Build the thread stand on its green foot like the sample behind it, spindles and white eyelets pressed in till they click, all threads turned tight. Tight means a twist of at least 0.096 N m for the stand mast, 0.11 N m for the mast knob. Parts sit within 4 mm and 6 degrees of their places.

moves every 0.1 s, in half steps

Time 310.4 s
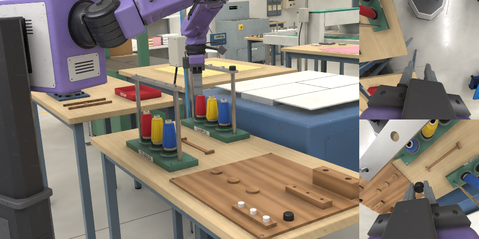C515 R508577639500600500497500600025e521490563 L380547689500600500401500485031e301510668

R389436598500458500500
R387438599501458502500
R387438599501458502500
R387440602501456502500e439490599
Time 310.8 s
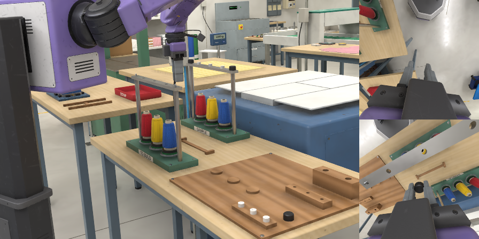C515 R492568653500600500475500597025e514486577 L380547690500600500401500485031e301510668

R387442602500454500500e433498598
R387446602500450500500
R389450601501448502500
R392456596501448502500
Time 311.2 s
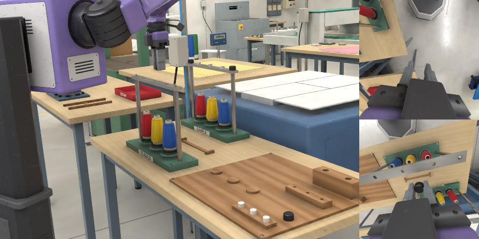C515 R475559668501600499453501588025e503485592 L380547690500600500401500485031e301510668

R398462590501446502500
R408472580501446502500
R420482570501444502500e428532564
R436494557501446502500e441536551
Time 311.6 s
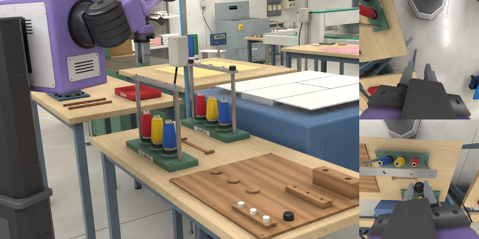C515 R461555681500600499430501572025e491488604 L380547690500600500401500485031e301510668

R451504545501446502500e455538539
R470510530502454499500e470530527
R483514517502462499500
hold
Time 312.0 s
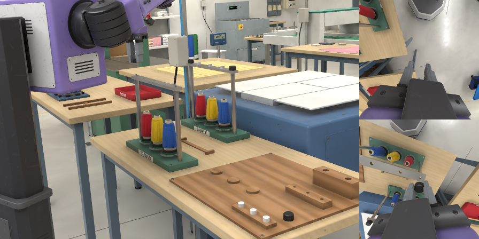C515 R454555687500600500415500552025e485493609 L380547690500600500401500485031e301510668

R497508503500486500500
R498502501
hold
hold
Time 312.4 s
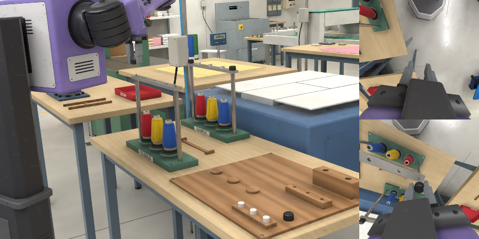C515 R454556687500600500412500547025e485494609 L380547690500600500401500485031e301510668

hold
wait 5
R502518499
R502536499
R502550499
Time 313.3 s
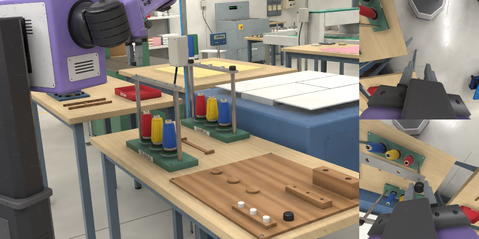C515 R454559687500600499412500547025e485495610 L380547689500600500401500485031e301510668

R500550500
R500538500
R500526500
R500516500
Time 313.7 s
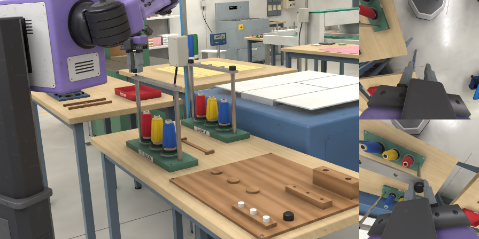C515 R454565687500600500412500547025e485498610 L380547690500600500401500485031e301510668

R500512500
R500510500
R500510500
hold
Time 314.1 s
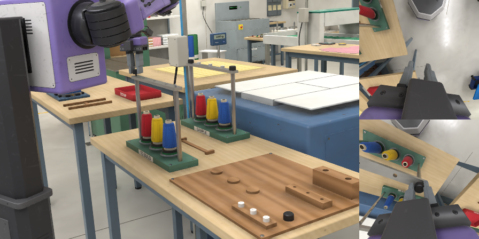C515 R454565687500600500412500547025e485498610 L380547689500600500401500485031e301510668

hold
R500510500500500500500
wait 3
R500502500
R502496499
hold
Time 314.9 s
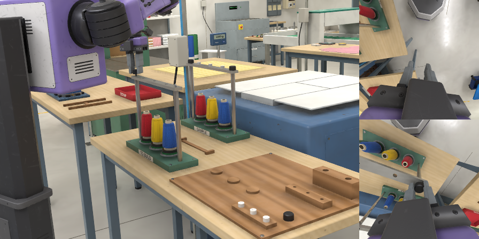C515 R454565687500600500412500547025e485498610 L380547689500600500401500485031e301510668

hold
R500500497
R500504497
R499508498
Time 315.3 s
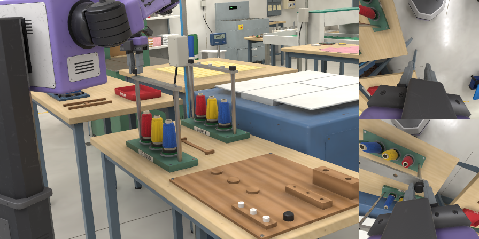C515 R454565687500600500412500547025e485498610 L380547689500600500401500485031e301510668

R500510500
R500510500
hold
hold
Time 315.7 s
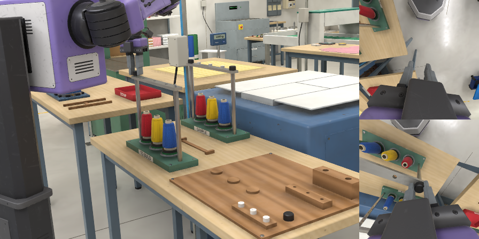C515 R454567687500600500412500547025e485498610 L380547690500600500401500485031e301510668

hold
R503502500
R503504500500508500500
R503504500500546500500e498498501
R503504500500592500500
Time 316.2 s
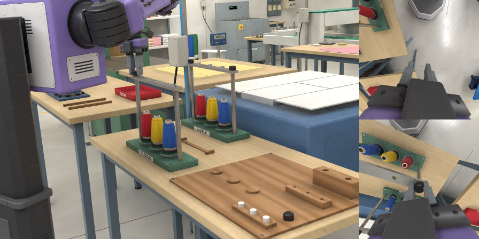C515 R454567687500600500416500554025e485498610 L380547689500600500401500485031e301510668

R503504500500630500500
R503504500500652500500
R503504500500660500500e477464501
R503504500499664498500
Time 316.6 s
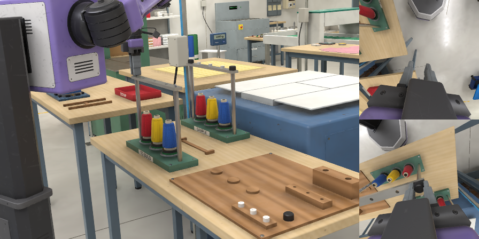C515 R454567687500600500474500597025e483494610 L380547689500600500401500485031e301510668

R503504500499666498500
R503504500499666498500e470468501
R503504500499666498500
R503504500499664498500
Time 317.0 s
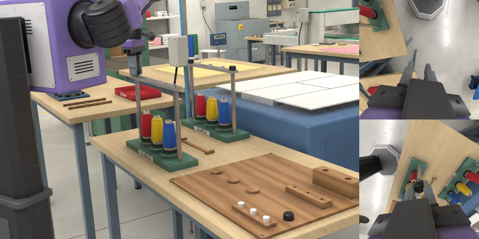C515 R454567687500600500554500584025e479489610 L380547689500600500401500485031e301510668

R503506500499664498500
R503506500499664498500
R502506499499664498500e459474500
R503506500499666498500e469482500
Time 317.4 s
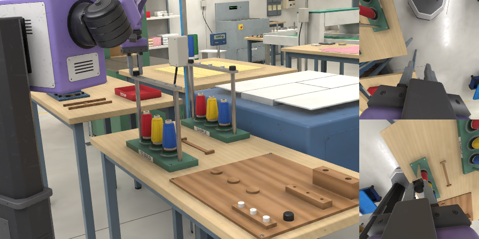C515 R454567687500600500599500517025e473484610 L380547689500600500401500485031e301510668

R503506500499666498500e484492500
R503506500499666498500e491498502
R502506499499664498500e496500501
R502506499499664498500e497500500
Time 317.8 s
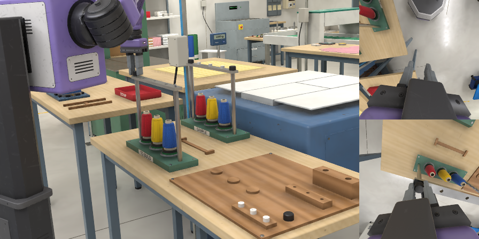C515 R454567687500600500579500438025e471482610 L380547689500600500401500486031e301510668

R502506499499664498500e497500500
R502506499499664498500e496500501
R502506499500664500500e495500504
R502506499499658498500
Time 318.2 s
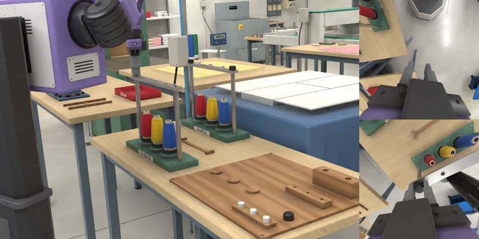C515 R454567687500600501508501400025e470482610 L380547689500600500401500485031e301510668

R503506500500620500500
hold
hold
hold
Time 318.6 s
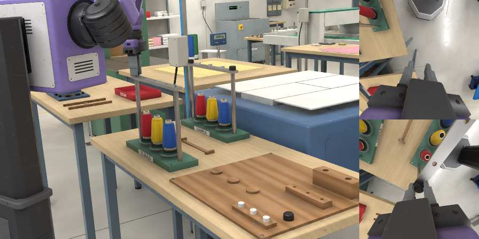C515 R454567687500600501467501405025e468481610 L380547689500600500401500485031e301510668

hold
hold
R502506499497500500512
hold
hold
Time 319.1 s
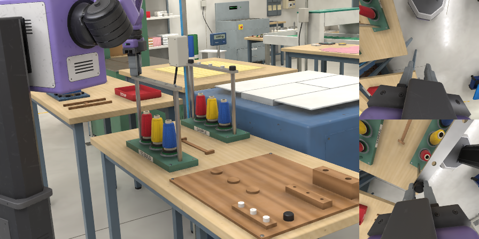C515 R454567687500600500466500406025e468481610 L380547689500600500401500485031e301510668

R502506499500500500500
hold
hold
hold
hold
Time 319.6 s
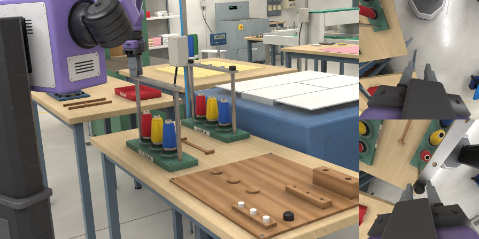C515 R454568687500600500466500406037e468481610 L380547690500600500401500485031e301510668

R500494500
R500474500500498500500
R505454496500494500500
R523442481500482500500e527466476
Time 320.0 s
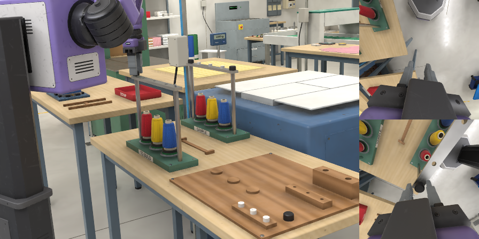C515 R454565687500600500467500406037e468480610 L380547690500600500401500485031e301510668

R548446461500470500503
R579462433500462500500
R603480411500460500500
R613498395498462501500e595452417
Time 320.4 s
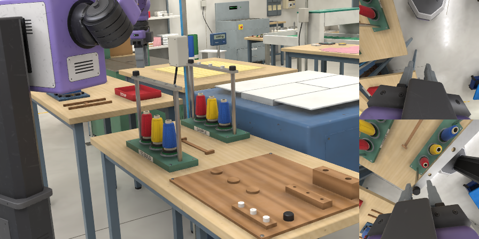C515 R463558680500600501483501402040e476472602 L380547690500600500401500485031e301510668

R616512385498466501500e597460410
R615522381498470501500e596470406
R612528378497472500500e589478404
R607530374499474498500e584484401
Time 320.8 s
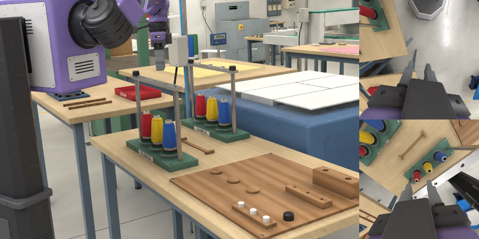C515 R480560663500600501499501400040e490467589 L380547690500600500401500485031e301510668

R604534371499476498500
R600536370500478500500
R596540368498478501500e569504392
R592542366498478501500e566510387
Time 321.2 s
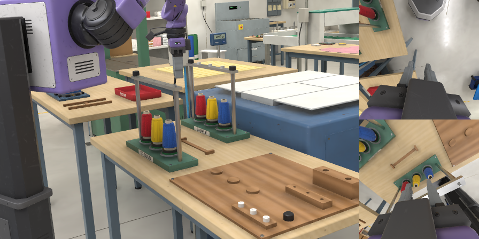C515 R496566644500600501511501401040e502465574 L380547690500600500401500485031e301510668

R589544363497478500500e560518384
R587544362499480498500e552522380
R583546361499480498500e545528375
R580546360499480498500e539532373
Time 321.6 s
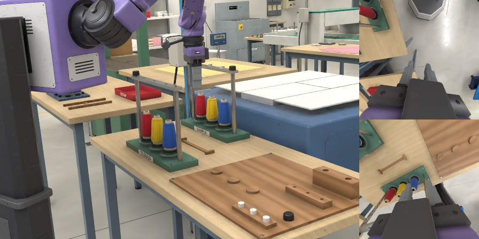C515 R509572625500600501522501402040e511468556 L380547690500600500401500485031e301510668

R577548357497480500500e532540368
R574550357497482500500
R573552355498482501500
R569554356498482501500
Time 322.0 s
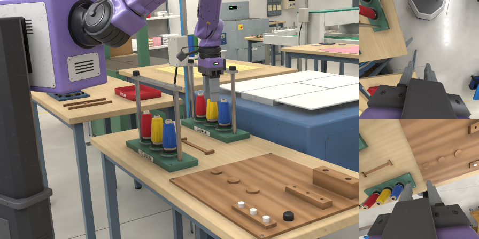C515 R521579604500600501531501405040e515474536 L380547689500600500401500485031e301510668

R565556355498480501500e486522398
R562556354499480498500e474496431
R561556353499480498500e468470464
R562556351497480497500e468460490
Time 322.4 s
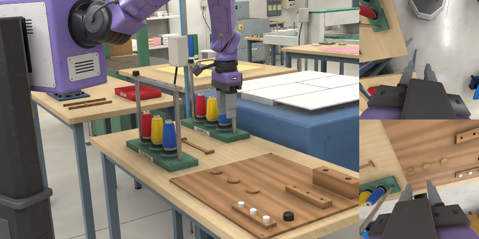C515 R530587583499600501541501409040e513476523 L380547689500600500401500485031e301510668

R564556350497480497500e477466501
R564556350499480498500e486480501
R561558350499480498500e495498494
R559560351499480498500e503512487
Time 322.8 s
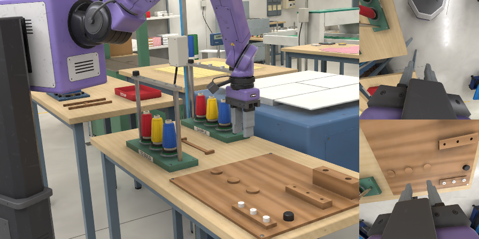C515 R539596562499600501550501414040e510473522 L380547690500600500401500485031e301510668

R557562351499478498500e509526480
R553564353499476498500e513538474
R552566355499474498500e514548470
R552570357499472498500e518560468
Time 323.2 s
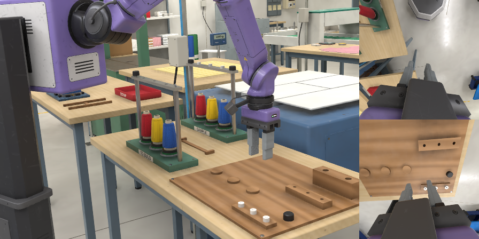C515 R547605540500600501560501420040e511478518 L380547689500600500401500486031e301510668

R550576359499470498500e518570465
R548584363499466498500e519582464
R544588374499462498500e518590465
R534582400499462498500e517586473
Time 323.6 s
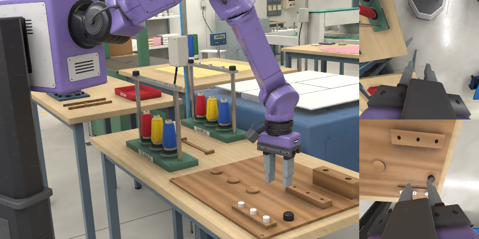C515 R555617520500600500572500430040e514489512 L380547689500600500401500485031e301510668

R523570433500466500500e512570483
R511548463500476500500
R505526483
hold
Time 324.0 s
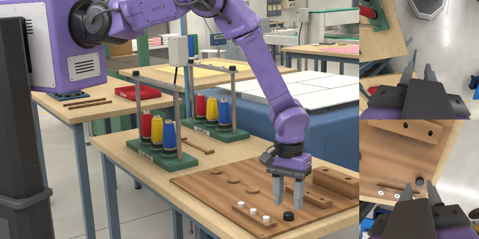C515 R557626511499600500581501442040e516498510 L380547689500600500401500485031e301510668

hold
hold
hold
hold
R500518500
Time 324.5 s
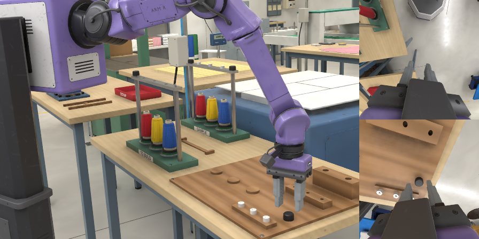C515 R558626511500600500582500442040e516499510 L380547689500600500401500485031e301510668

R500534500e508530504
R499546498e509538505
R499544498
R499532498
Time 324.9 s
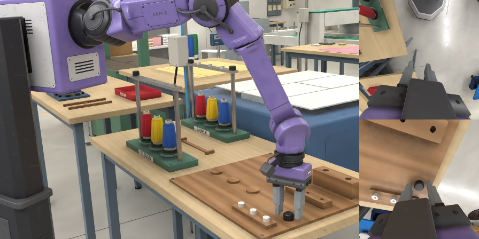C515 R558632511500600500582501442040e517503511 L380547689500600500401500485031e301510668

R500518500499500498500
hold
R500502500499500498460
hold
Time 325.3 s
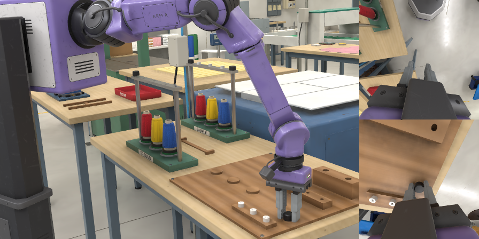C515 R557634511500600500582500442024e517505511 L380547689500600500401500485031e301510668

R500500500
hold
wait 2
R500490500500490500500 L516488500500510500500
R498478504500482500500e503474513 L536478499500520500500
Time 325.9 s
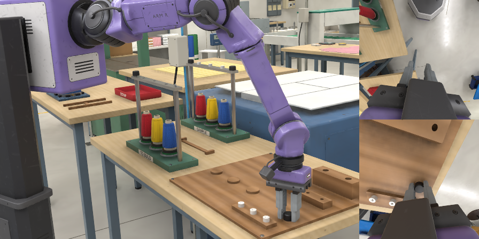C515 R557633511500600500583500444024e517505511 L381546689500600500401500487031e301510668

R495466509500468500500e506460523 L574474496500530500500
R490458519500458500500e508450532 L610480496500534500508
R484450531500450500500e506438539 L637492494500534500500
R479444540501446502500e502432540 L653502494500530500500
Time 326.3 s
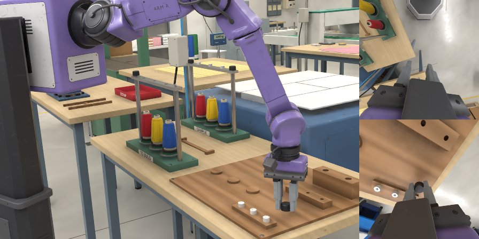C515 R556627514501600500592499462024e518498515 L396543689499600500400499503039e311502676

R473438553501444502500e498430538 L657512493502528499500
R466434563501444502500e490422539 L659518492500526497500
R463428574500444500500e486420540 L657524491500526497500
R460424584500446500500 L656530492500526497500
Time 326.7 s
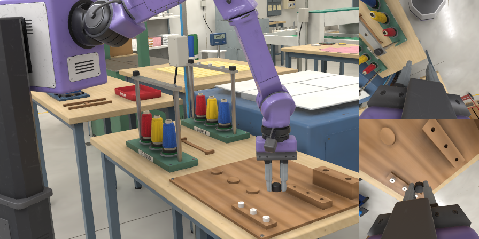C515 R551617523501600500599499490024e517487521 L418546688499600500401499517039e332495685

R458420594500446500500 L656534492500528497500
R460418602501446502500 L654540493500528497500e650512517
R456416611500444503500 L651548493500530497500e648526508
R455414616500444503500 L644554493500532497500e639536500
